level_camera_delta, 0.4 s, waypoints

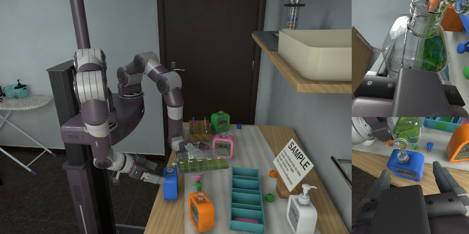R -89 606 863, 78 54 31, 37 1 -93, 94. L 69 582 885, 39 -4 -92, 12 99 1, 72. Base. Camera 742, -1 40 92, 100 3 0

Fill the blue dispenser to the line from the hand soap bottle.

R500500500 L500500500500500500491 B500500500
